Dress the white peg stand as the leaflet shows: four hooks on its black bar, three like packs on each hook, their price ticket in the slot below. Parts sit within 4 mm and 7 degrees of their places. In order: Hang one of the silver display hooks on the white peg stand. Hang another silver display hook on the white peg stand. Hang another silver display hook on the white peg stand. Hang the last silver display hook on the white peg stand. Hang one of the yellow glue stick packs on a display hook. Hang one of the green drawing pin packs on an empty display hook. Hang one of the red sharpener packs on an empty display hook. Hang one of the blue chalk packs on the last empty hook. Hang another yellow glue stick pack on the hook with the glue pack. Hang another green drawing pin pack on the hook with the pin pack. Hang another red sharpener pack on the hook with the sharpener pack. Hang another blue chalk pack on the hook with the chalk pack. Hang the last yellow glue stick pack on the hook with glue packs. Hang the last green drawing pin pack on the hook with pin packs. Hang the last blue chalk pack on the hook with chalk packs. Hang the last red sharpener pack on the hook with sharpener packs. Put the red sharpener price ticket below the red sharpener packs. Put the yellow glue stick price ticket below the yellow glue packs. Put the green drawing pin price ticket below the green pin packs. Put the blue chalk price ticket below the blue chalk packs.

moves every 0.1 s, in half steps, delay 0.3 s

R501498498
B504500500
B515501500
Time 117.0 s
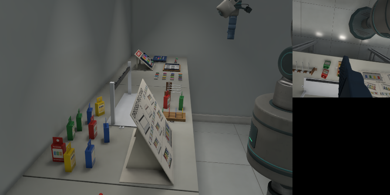C520 R609550590500600500473500404090e643456506

B529501500
B542502500
B552502499
B558502499
B559502500
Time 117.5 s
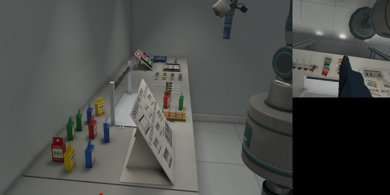C520 R602550592500600500473500404090e637456508

B557503500
B552502500
B542501500
B529501500
B515501500
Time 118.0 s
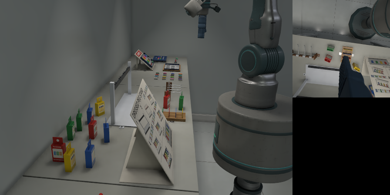C520 R574550599500600499473499404090e607456515

hold
hold
hold
hold
hold
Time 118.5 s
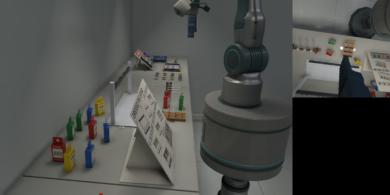C520 R562550601500600499473500404090e595456517

hold
hold
R500510506500500500460
R497524518501500502460
R494538531501498504460
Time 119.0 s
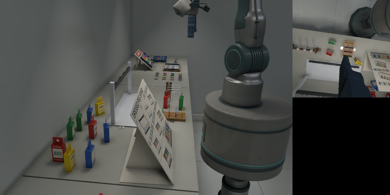C520 R561550602500600499473499404090e594456518

R494548539502496508460
R493562548505496509460
R491572556506496513470
R487578561504494515500
R487578563504494516500
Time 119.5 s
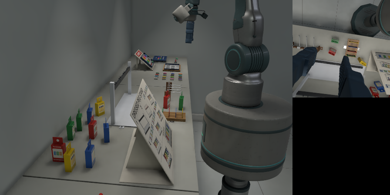C520 R560560609497600500474499403050e592458526

R487578563506494515500
R488578562506494515500
R488580562506494515500
R487578564505494515500
R488578562505494515500
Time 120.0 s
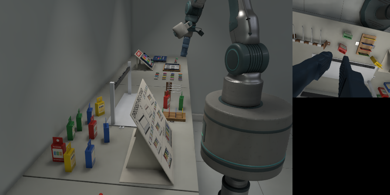C520 R556582627484599502480499402020e588465546

R487578561505494515500
R489576561505494515500
R490570559506494513500
R491560548505496509500
R491550538
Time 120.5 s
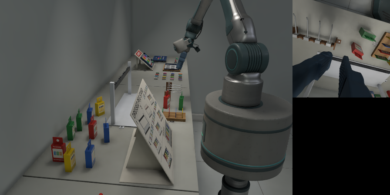C520 R553602642472596503485499401020e586479568

R495538523
R499528510
R500514502
hold
hold
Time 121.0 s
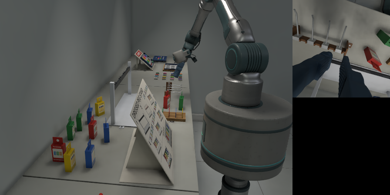C520 R550619655466594504488500401020e585493582

hold
R502496498
hold
R504494496
R504492496
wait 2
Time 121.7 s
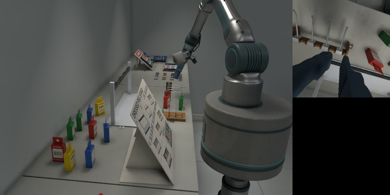C520 R550621655465594504488500401020e585495583

hold
R502502498
R502514496e500522504
R500530496e500538502
R500542496e500550504
R502544498e501550506
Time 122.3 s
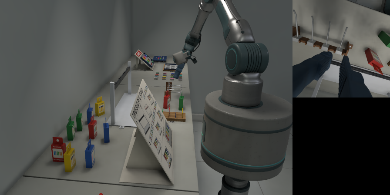C520 R550620655465594505488500401020e585495583

R502542498e501548506
R502530498e500540502
Re500524500
R502498498
hold
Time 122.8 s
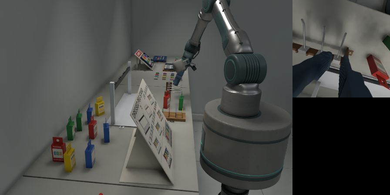C520 R550633655465594504488500401020e585505583

hold
hold
R500512498
R500526496500500502500
R500538498
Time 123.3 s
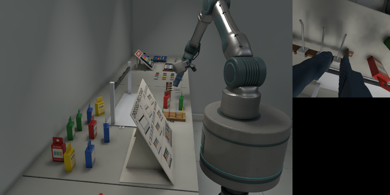C520 R550633655465594505488500401020e585508583

R502544498
R502544498
R502540498
R502530502
R502520504
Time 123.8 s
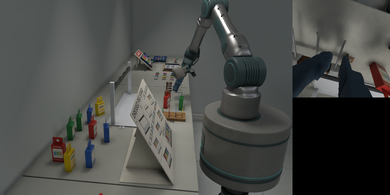C520 R550643655465593504488500401020e585513586

R500508504
hold
hold
R502496498
R502496498500502502480
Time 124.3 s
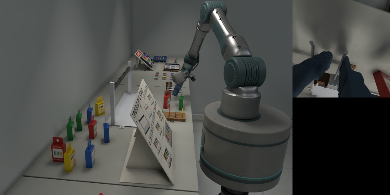C520 R550649656465593504488500401020e584518590

hold
R502498498500500500500
hold
hold
hold
hold
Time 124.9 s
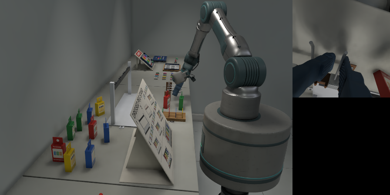C520 R550649656464593505487500401004e584518590

hold
R502480496
R502462496
R502442496
R497432494
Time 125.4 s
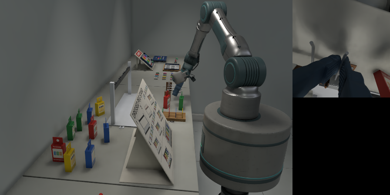C520 R550649656464593505487500401003e584518590

R488420485
R477412472
R461414454
R445424440
R436436430
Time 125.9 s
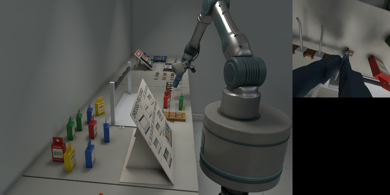C520 R548632654464593505487500401003e585508583

R434444427
R432448427
R430450425498498500500
R430454423
R429456421
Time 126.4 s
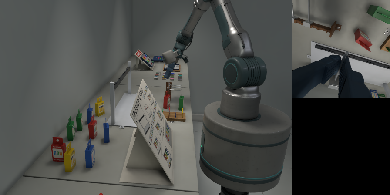C520 R532615637465593505487501401003e579493567

R427460421
R427466419
R425474417
R425478418
R425482417
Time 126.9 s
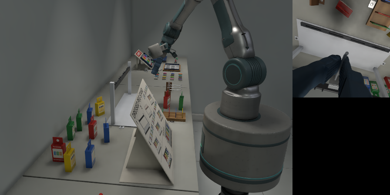C520 R513603617465594505488501401003e574484551

R425486416
R425490418
R427492421
R436494428498500500500
R445496440
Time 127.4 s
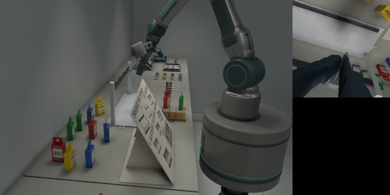C520 R492599595465594505488500401003e568480539

R456504453
R469514463
R483524476
R493526489
R500516496
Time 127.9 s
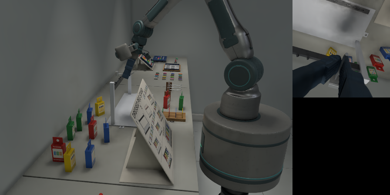C520 R476600579466594504488500401003e561481532

R502504498
hold
hold
R502506500502500502500
R502514502505502505500
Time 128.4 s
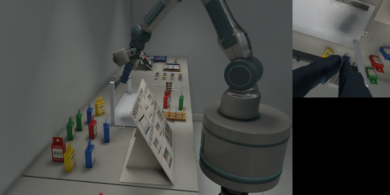C520 R475605577466594504488500401003e557483533

R502518502505502505500
R504514500
R502512500
R502514498
R502516498
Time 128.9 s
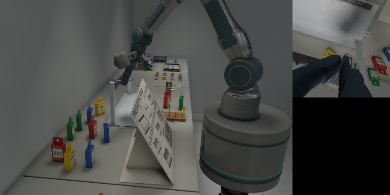C520 R475608578463593506487502401003e557483534

R502520498
R500524498
R502518498
R502510498
hold
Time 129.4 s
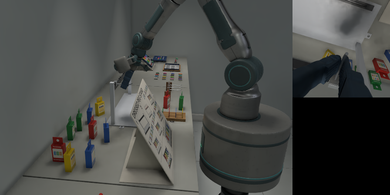C520 R475613578463593506487502401003e554485535

hold
hold
R500496498502502500514
hold
hold
R502498498
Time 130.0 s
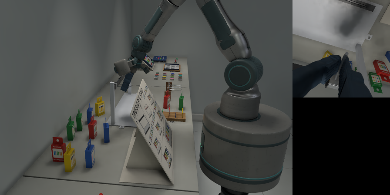C520 R475616578463593507487502401003e553486536

hold
hold
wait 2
R502486496
R502472494
R506460498
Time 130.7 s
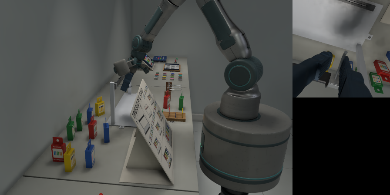C520 R475615578463593508486502401020e553486536

R510458505
R520468521
R528486532
R539500543
R546508551
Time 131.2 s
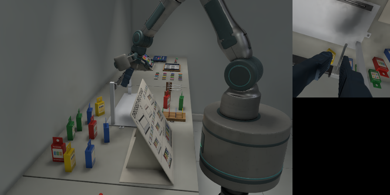C520 R476608578463593508486503401020e557483534

R557514564500498500500
R564516573
R568518577500500498500
R570518577
R569518578
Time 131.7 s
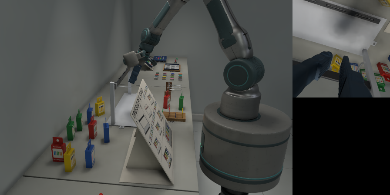C520 R486609591463593507487502401020e561483539

R569516578500500500500
R571518578500500498500
R570518580
R570518579
R570518577500500498500
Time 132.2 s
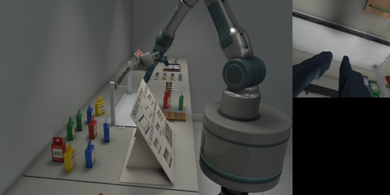C520 R505614612463593506487501401020e567487552

R570516577
R569518577
R569518579
R569518579
R569516577500500498500
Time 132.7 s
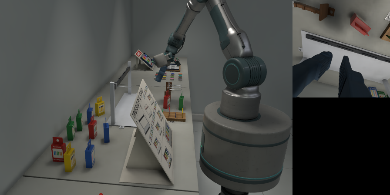C520 R522619632464593505488500401020e574495567

R567516573
R560514565
R551514556
R540518545
R530526533
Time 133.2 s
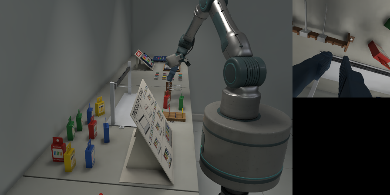C520 R542625656465593504488499401020e582506580

R518530518
R509528505
R502514498
R500502498
R500496498
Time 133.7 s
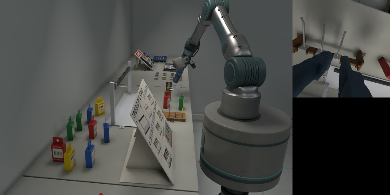C520 R551631667465594504488499401020e586515588

hold
hold
hold
R502510498
R502524498
R502536498500500502500
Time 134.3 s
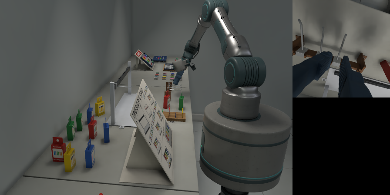C520 R552634667465594504488500401020e586516589

R502540498
R502542498
R500538498
R500528500
R502518504
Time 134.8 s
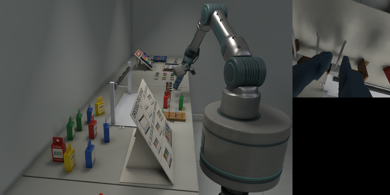C520 R552642667464593504488500401020e586521592

hold
R502500500
hold
hold
R502496498500500500480
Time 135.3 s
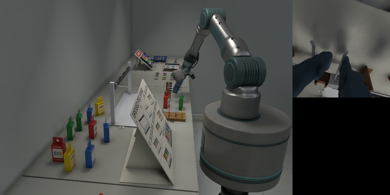C520 R552649668464593504488500401020e586526594

hold
hold
hold
hold
hold
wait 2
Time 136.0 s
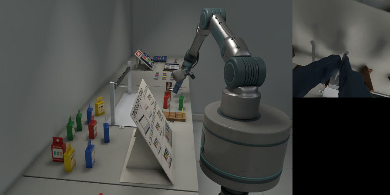C520 R552649668464593504488500401003e586526594

hold
hold
R500498496
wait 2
R502482496
R500462496
R499442496
R497432494
R484422484
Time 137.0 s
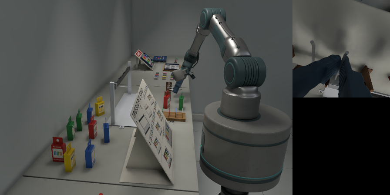C520 R552648668464593504487500401003e586525594

R471416471
R455424457
R439440442
R427454433
R422462430
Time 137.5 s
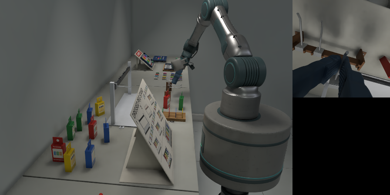C520 R548630665464593505488500401003e585513587

R420466426
R420464426
R420464426
R420464428
R420466426
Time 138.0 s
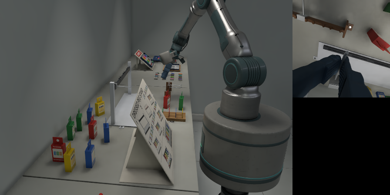C520 R529619648465593505488500401003e576500573

R422464426
R422464426
R420464428
R422468428500500500500
R426468432
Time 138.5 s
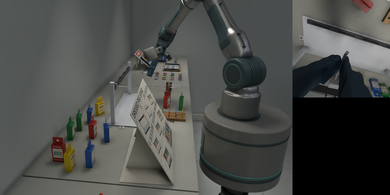C520 R506610629465594505488500401003e567492560

R437470440
R447476451
R460488460
R469502469
R482518480
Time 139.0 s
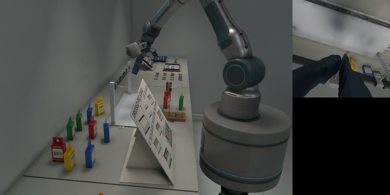C520 R486602611466594505487501401003e561488548

R493526491
R500516496
hold
hold
hold
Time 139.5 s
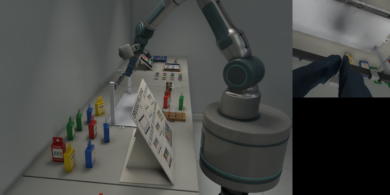C520 R478604605465594505488500401003e557489547

R500506496494500505500
R500514496491502509500
R502516498491502509500
R502512498
R501510498499500502500
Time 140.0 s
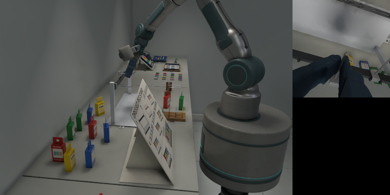C520 R478606604464593503488499401003e556489547

R501512496
R501516498
R501518498
R501518498
R501516498
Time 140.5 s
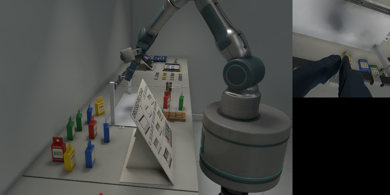C520 R478610604460592500487494401003e556491550

R501510498
hold
hold
R501498498500500500514
hold
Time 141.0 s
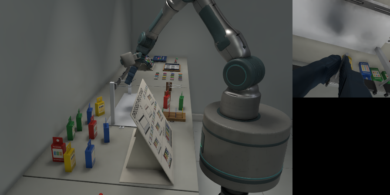C520 R478615605460592500487494401003e554493552

hold
hold
hold
hold
hold
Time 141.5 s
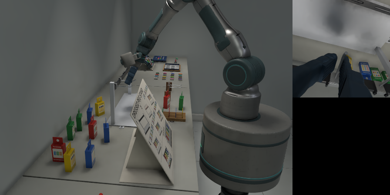C520 R478615604460591500487494401020e554494552

hold
R501486496
R502472493
R505460496
R511456503
R522468517
R531486528
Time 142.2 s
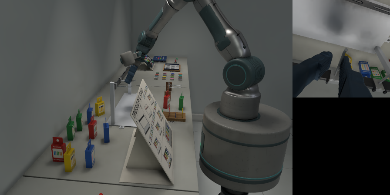C520 R478614604460592500487494401020e555492551

R541500540
R550508548
R561514557501500498500
R568518565503500497500
R572520571503500497500
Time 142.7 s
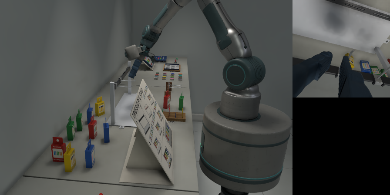C520 R483607609460591500487494401020e560490552

R575520573
R577520573503500497500
R576520572
R574520571503500497500
R574520573503500497500
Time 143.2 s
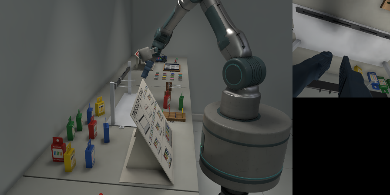C520 R502612628461592500487495401020e566495563

R577520574
R576520573504500497500
R575520573503500495500
R574518572
R575518573504500497500
